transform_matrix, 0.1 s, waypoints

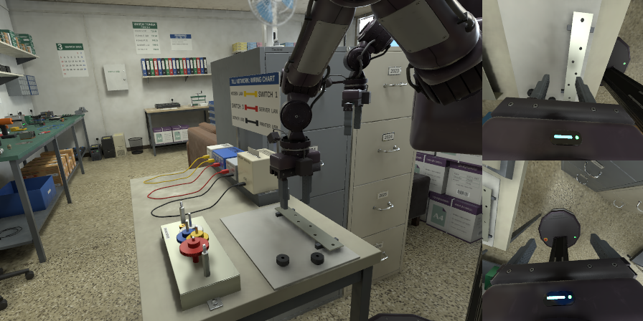R 301 -61 215, 0 0 -100, 0 -100 0, 110. L 345 285 92, 0 1 -100, -53 -85 0, 52. Base. Camera 95 846 372, 56 -78 -27, -82 -57 -5
right matrix: 1.000 0.000 -0.002 0.301 0.000 -1.000 -0.002 -0.061 -0.002 0.002 -1.000 0.215; gripper: 0.110
left matrix: 0.848 -0.531 -0.004 0.345 -0.531 -0.848 0.005 0.285 -0.006 -0.003 -1.000 0.092; gripper: 0.052
base: 0.000 0.000 0.000

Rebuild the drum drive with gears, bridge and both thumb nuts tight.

right matrix: 1.000 0.000 -0.001 0.300 0.000 -1.000 0.000 -0.061 -0.001 0.000 -1.000 0.215
left matrix: 0.851 -0.525 0.000 0.336 -0.525 -0.851 0.002 0.262 -0.001 -0.001 -1.000 0.083; gripper: 0.053
